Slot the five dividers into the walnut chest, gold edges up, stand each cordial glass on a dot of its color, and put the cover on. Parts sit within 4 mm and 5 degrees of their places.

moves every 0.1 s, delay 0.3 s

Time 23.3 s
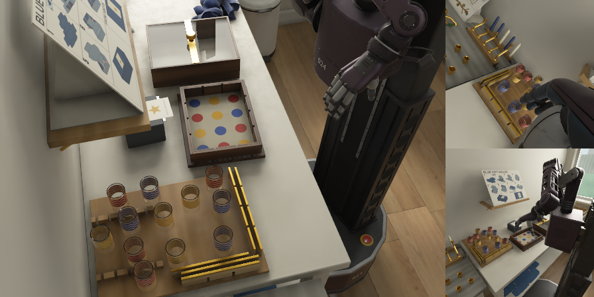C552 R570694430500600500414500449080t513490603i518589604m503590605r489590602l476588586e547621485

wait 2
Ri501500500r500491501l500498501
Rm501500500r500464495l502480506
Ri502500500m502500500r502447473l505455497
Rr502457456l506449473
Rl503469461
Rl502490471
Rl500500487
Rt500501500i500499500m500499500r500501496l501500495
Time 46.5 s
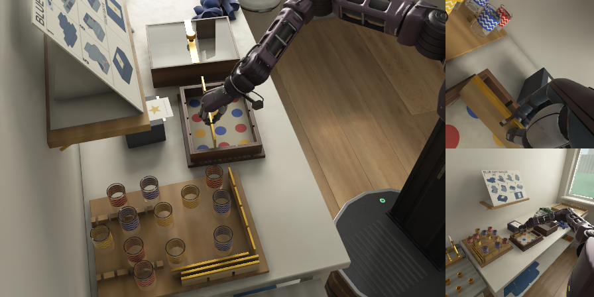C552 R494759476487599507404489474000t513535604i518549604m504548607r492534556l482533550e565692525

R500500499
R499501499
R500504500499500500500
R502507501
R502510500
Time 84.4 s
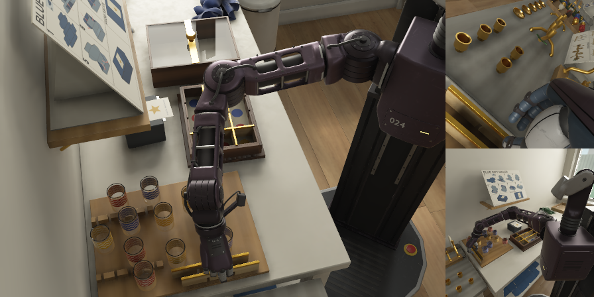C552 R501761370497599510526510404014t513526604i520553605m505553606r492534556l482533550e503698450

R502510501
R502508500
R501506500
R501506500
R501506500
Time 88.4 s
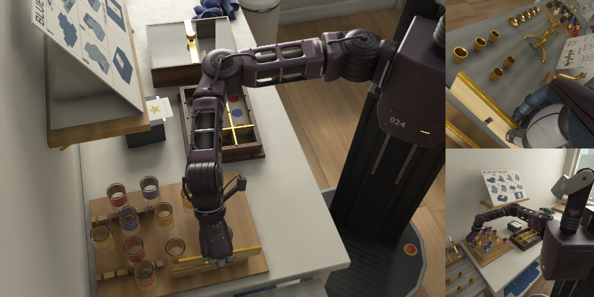C552 R500747375497599510526510404000t513534604i518548604m503547606r492534556l482533550e502692458

R500500558500500499500
R500500557499501499500
R500500557
R500499557
R500500557500500500500e525496550
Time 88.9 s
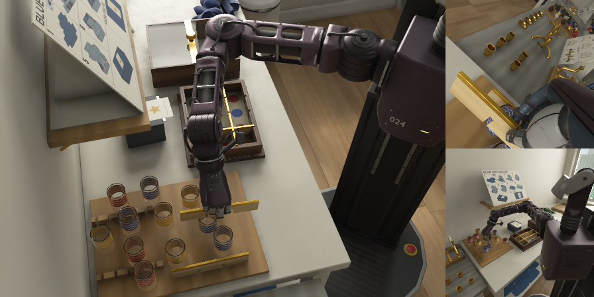C552 R500745404497600507525508404000t513534604i518548604m503547606r492534556l482533550e505691487

R499500556499500499500e529498547
R499500556499500499500
R500500557e534498541
R500500557500501500500e536500537
R499500556e536501532
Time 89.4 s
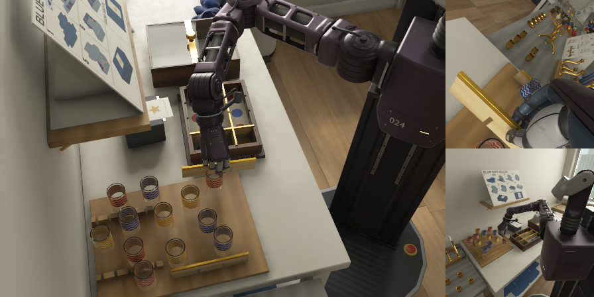C552 R500745435498600505525506403000t513534604i518548604m503547606r492534556l482533550e520689513

R499500556499500499500
R499500556
R499500556500500500500
R499501554500501500500e529499515
R499507549e519493509
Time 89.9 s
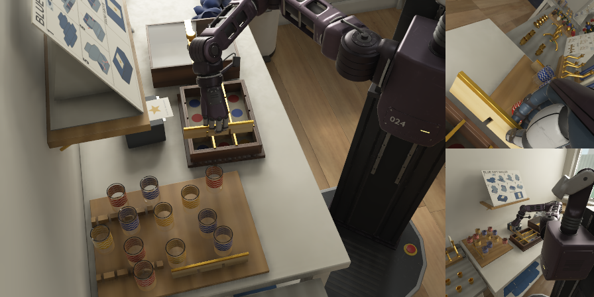C552 R499745465498600503524504403000t513534604i518548604m503547606r492534556l482533550e539689530

R499514541500500500500e512487505
R499520525e503493501
R499522509e497504499
R500514501
hold
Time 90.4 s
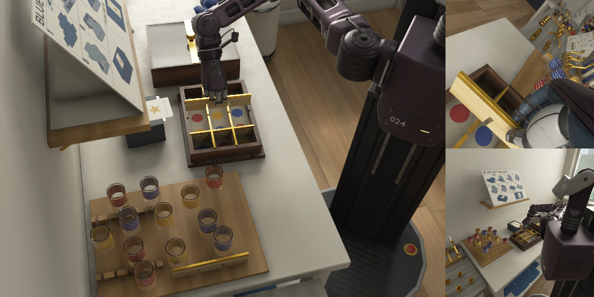C552 R499750489498600502523502403000t513534604i518548604m503547606r492534556l482533550e549686535

hold
hold
R500500498
hold
hold
R501500499499500499500
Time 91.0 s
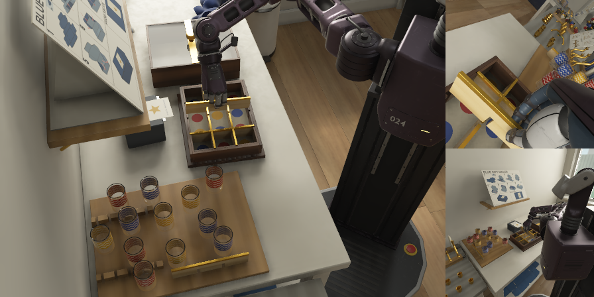C552 R499754490498600502523503403000t513534604i518548604m503547606r492534556l482533550e549687535

R501504499
R500509498
R500509499
R500505500
R501502500
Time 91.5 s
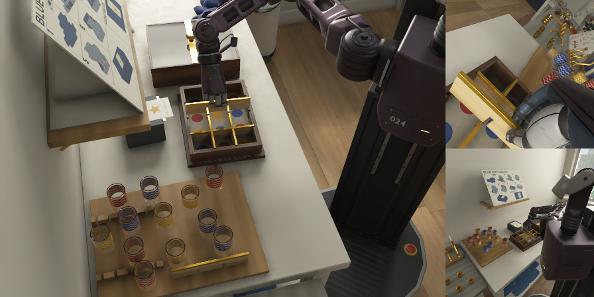C552 R499755489499600501524502403000t513534604i518548604m503547606r492534556l482533550e548689534

R501501498
R501501497
R501501497500500501500
R501501498
R502501500
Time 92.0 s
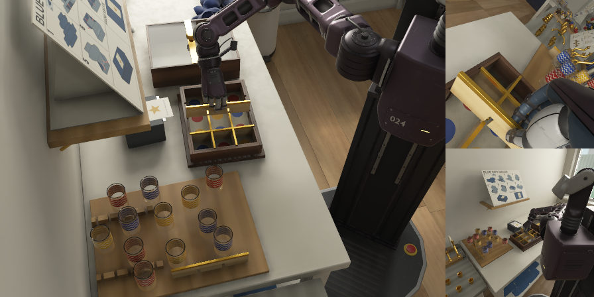C552 R499758489499600501523502403000t513534604i518548604m503547606r492534556l482533550e548689534

hold
R501501500500500499500
R500501500500500498500
R500501499
R500500497501500499500
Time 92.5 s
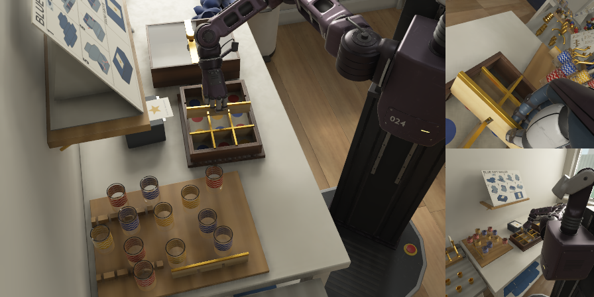C552 R499759489498600501523502403000t513534604i518548604m503547606r492534556l482533550e548690534

R501500497
R500503498
R500508499500500499500
R499508499
R499506500
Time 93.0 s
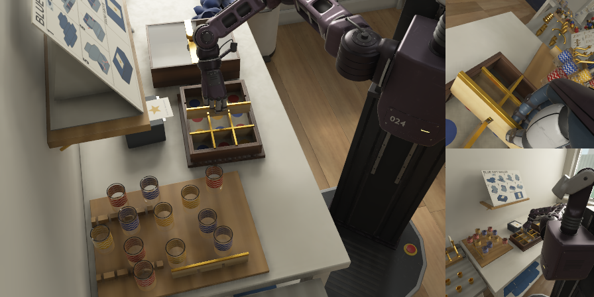C552 R499759489501600502523502403000t513534604i518548604m503547606r492534556l482533550e547690534

R500504499
R501503498
R500505498
R500510499
R501511499
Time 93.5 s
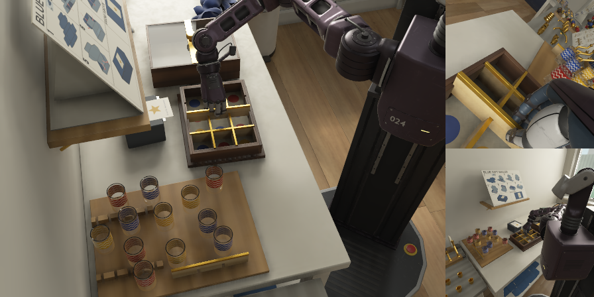C552 R499763489501600502523501403000t513534604i518548604m503547606r492534556l482533550e546692533

R501509499
R500505499
hold
hold
Rt499501500i500497499m500499500
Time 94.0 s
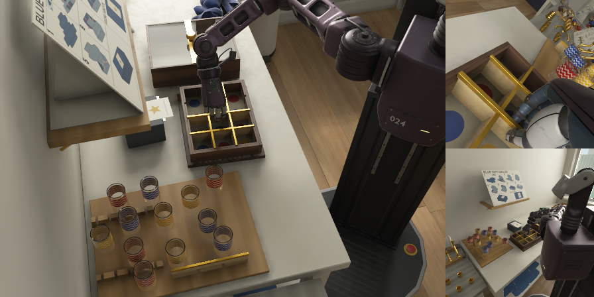C552 R499768489502600502523501403000t513534604i518548604m503547606r492534556l482533550e545694533

Rt501500500i500499500m500499500
Rt500498500i500502500m500502500
R500498499t500497499i500504500m499504499
R500486499t500496500i500505500m499505500
R501472497t500496500
R501464492t500495500i501501501m502502500
R500464483i501499501
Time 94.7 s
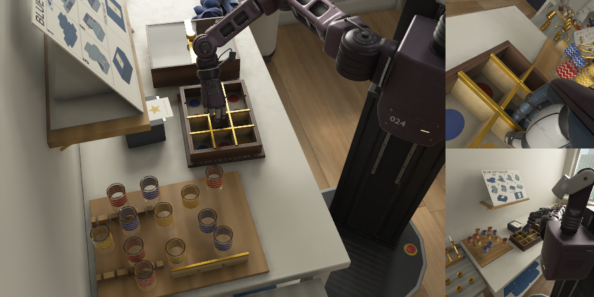C552 R499767489501600502523501403006t513531604i519551604m502550605r492534556l482533550e545694533

R499476468i501499501
R499490454499499499500t499499500m501501500
R499497447498499499500
R499499446m501500500
R499500447i500501500
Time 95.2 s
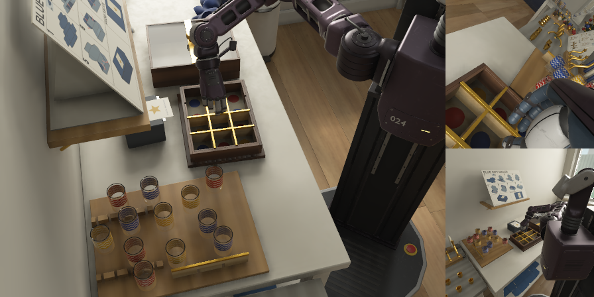C552 R498751477502600502524501403014t513526604i520552605m504553605r492534556l482533550e542687531

R499500446498500501500
R499499446
R499499447498499500500
R499500446
R498500446
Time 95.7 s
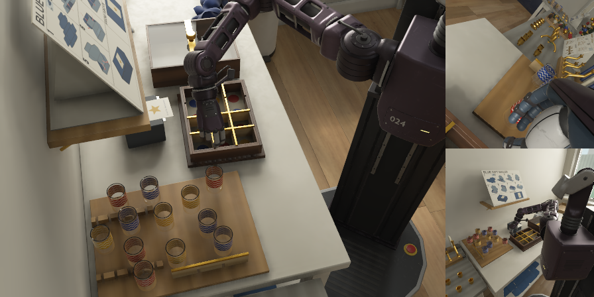C552 R497751449502600499525499403015t512526604i520553605m505553605r492534556l482533550e527687520

R499500447499500501500
R499499447498500501500
R499499447
R499499447498500500500
R499500447
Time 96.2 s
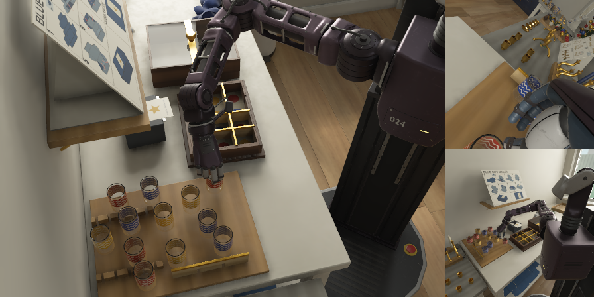C552 R496751420502600497526497403015t512526604i520553605m505553605r492534556l482533550e512690502

R499500448498499501500
R499499447
R500501449e492502454
R500507454499500500500
R499514463498500501500
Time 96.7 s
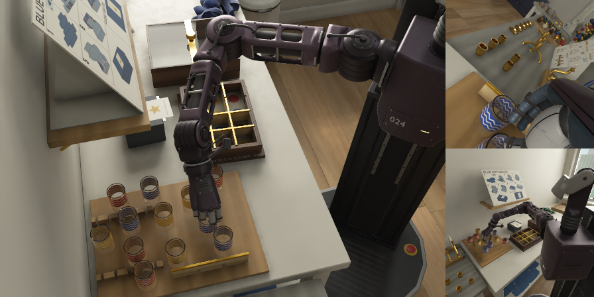C552 R495751392502600495527495404015t512526604i520553605m505553605r492534556l482533550e503694478

R500522477
R500523491
R500515499
hold
R501501501500500500500
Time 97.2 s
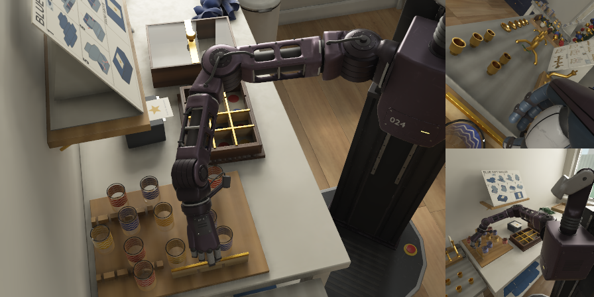C552 R494760375502600494527493404015t512526604i520553605m505553605r492534556l482533550e502698461

R501500501
hold
R501500501
R501506501
R501513501
R501516500
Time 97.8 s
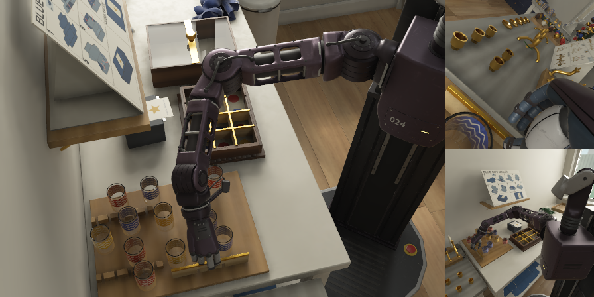C552 R494761375502600493527493404015t512526604i520553605m505553605r492534556l482533550e502699460

R502514500
R501508500
hold
hold
hold
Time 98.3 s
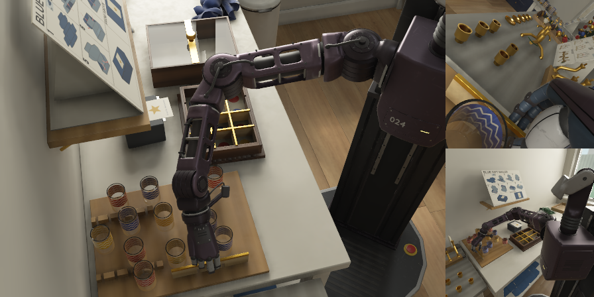C552 R494768376502600493527493404015t512526604i520553605m505553605r492534556l482533550e503702459

Rt501506500i498494498m499497500
hold
Rt501507499i499494498m499497500
Rt501507499i499495499m499497500
Ri500495499m499497500
Rt500508499m499496500
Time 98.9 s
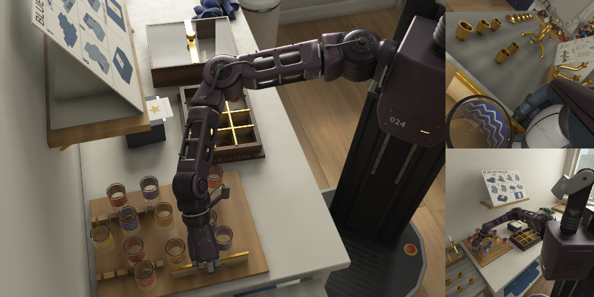C552 R494768376502600493527493404005t513531604i518548604m504550605r492534556l482533550e503702459

Rt500509498m500496499
Rt500511496i499496498m500496499
Rt500512496m500495498
Rt500511496
Rt500511495m501494497
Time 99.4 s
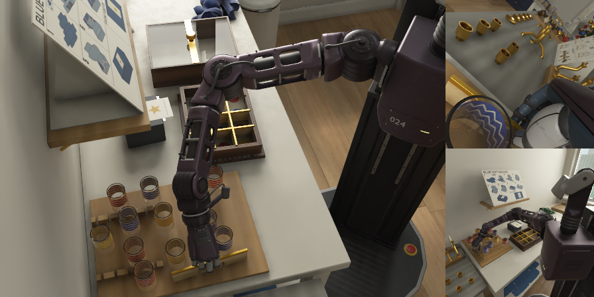C552 R494768376502600493527493404001t513534605i518547604m503548606r492534556l482533550e503702459

hold
R502498500
R502489500
R501480500
R501475500
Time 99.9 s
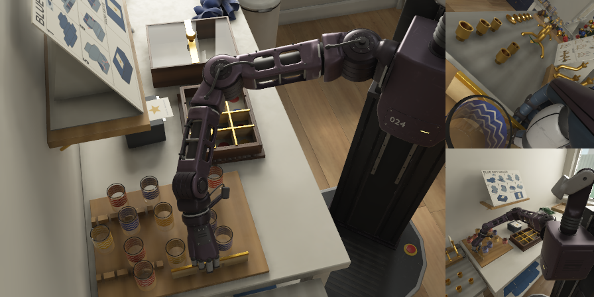C552 R494768376502600493527493404001t513534604i518548604m503547606r492534556l482533550e503702459

R501474500
R502473500e498485504
R501473500e499487505
R501474500e499491503
R502479501e499492502
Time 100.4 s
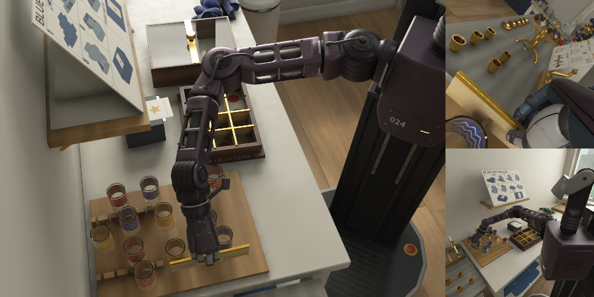C552 R494756376502600493527493404001t513534604i518548604m504547606r492534556l482533550e502696462

R502487500
hold
hold
hold
hold
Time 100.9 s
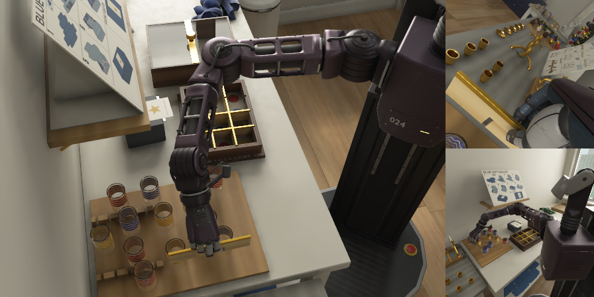C552 R494747376502600493527493404001t513534604i518548604m504547606r492534556l482533550e502693463

R501495513
R501491528
R502492542500501501500
R502497550
R502499553500501500500
R502500554
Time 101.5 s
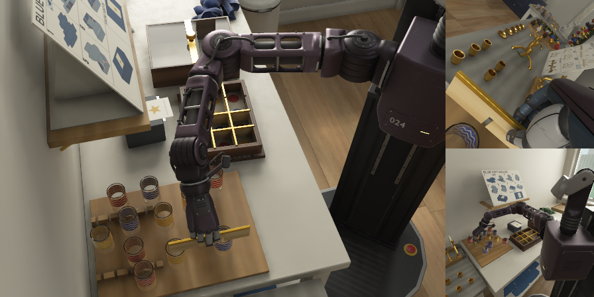C552 R494745386501600493526493404001t513534604i518548604m504547606r492534556l482533550e502692474

R502500554
R502500553501501500500
R501500552
R501500553500501500500
R502500553e527498539
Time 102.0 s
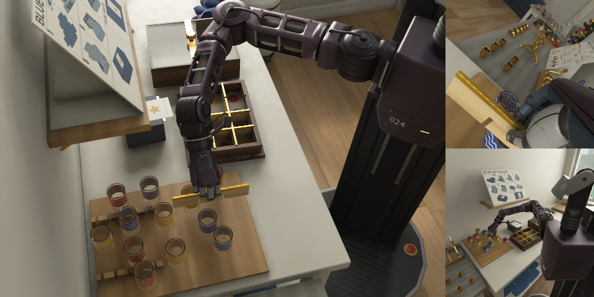C552 R495745412501600493525493403001t513534604i518548604m504547606r492534556l482533550e508691495

R502499553e529500536
R501500552501501500500e530501533
R501500552
R501500552
R501500552500501500500
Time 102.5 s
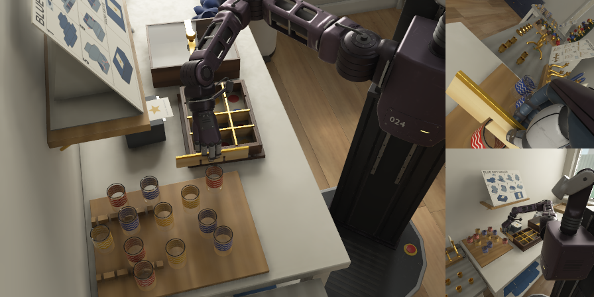C552 R495745443500600493523493403001t513534604i518548604m504547606r492534556l482533550e526689520

R501500552
R501500552501501500500
R500500552
R500500552e521498511
R501500552501501500500e517490507
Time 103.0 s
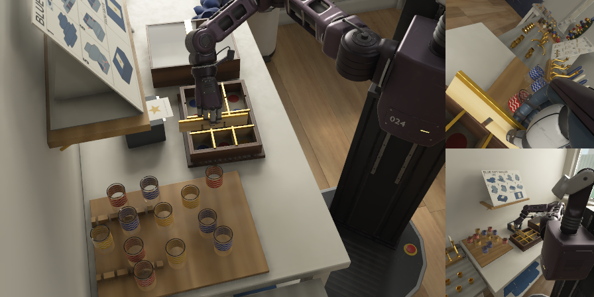C552 R496745471499600492521493402001t513534604i518548604m504547606r492534556l482533550e543689532

R501501551e513485505
R500507543e506491502
R500515534e499493499
R500521520501501500500e495500498
R500521508
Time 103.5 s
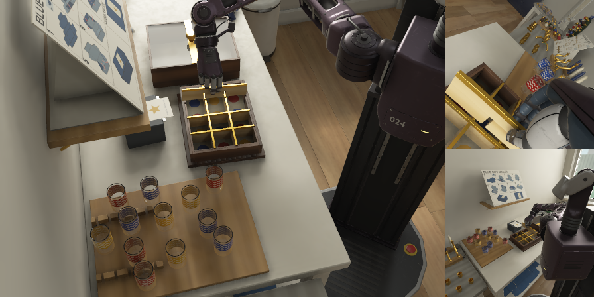C552 R496746499499600493520493402001t513534604i518548604m504547606r492534556l482533550e551686536

R500513501
hold
R501500498
hold
hold
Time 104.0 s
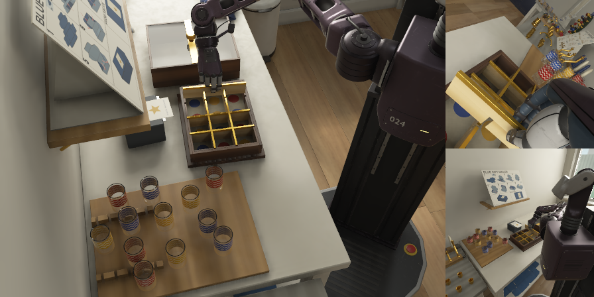C552 R496754505499600493519493402001t513534604i518548604m504547606r492534556l482533550e550687535

hold
R500500498
R499500497
hold
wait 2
R502500499499499500500
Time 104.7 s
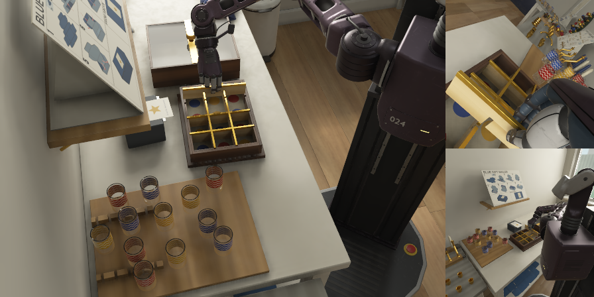C552 R496755504499600493519494402001t513534604i518548604m504547606r492534556l482533550e550687535

R502501500498499500500
R501505500498499500500
R501509499
R500508499
R500504500
R501502499
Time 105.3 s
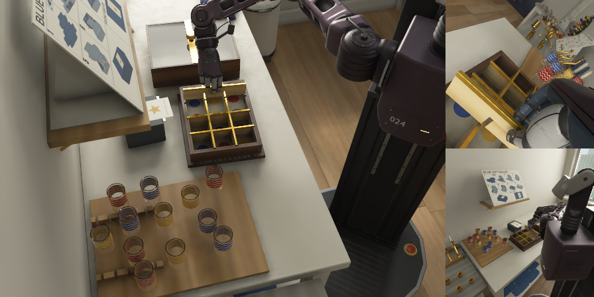C552 R496756504499600491520491402001t513534604i518548604m504547606r492534556l482533550e549689535

R501501497
hold
R501500497
R502501499
R502501500
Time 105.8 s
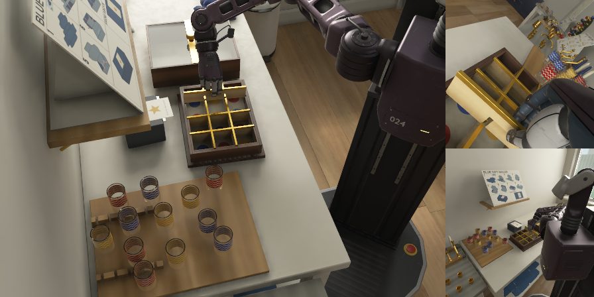C552 R496759504499600491520491402001t513534604i518548604m504547606r492534556l482533550e549690535

R501501500
R500501500501500499500
hold
R501500498500500499500
R501500497
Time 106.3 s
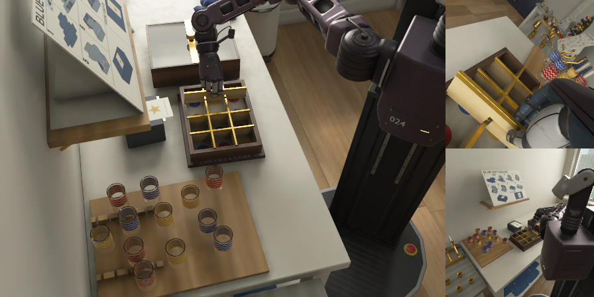C552 R497759504499600491520491402001t513534604i518548604m504547606r492534556l482533550e549690535

R500501497
R500505498501500499500
R499509499
R499508500
R500504500
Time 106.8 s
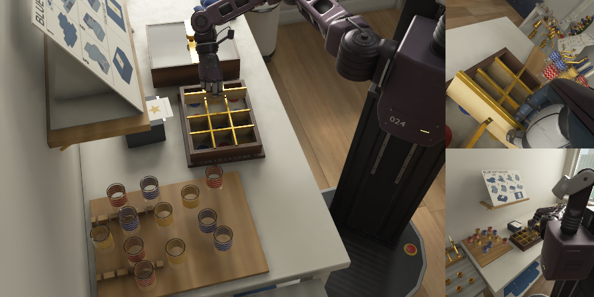C552 R497760504501600491520491402001t513534604i518548604m504547606r492534556l482533550e548691534

R500503499500500500500
R500504497
R500507498
R500510499
R500510499
